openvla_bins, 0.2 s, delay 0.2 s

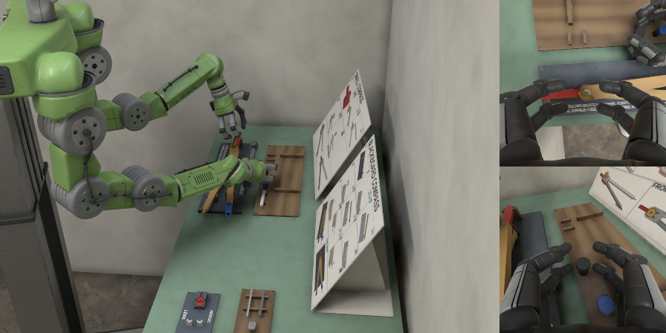R 51 10 1971, 43 -1 90, 89 20 -42, 29, tips 18 -23 147, 18 23 147, -18 23 147, -18 -23 147. L -41 -109 2057, 34 84 42, -21 50 -84, 40, tips 18 28 130, 18 -28 131, -18 -28 131, -18 28 131. Base. Camera 1035, -4 -86 -51

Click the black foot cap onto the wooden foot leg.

128 128 128 128 128 128 35 128 130 128 128 127 128 128 127 128 128 129 128 128 128 128 128 128 128 82 128 128 128 128 128 128 128 128 128 128 128 128 128 128 128
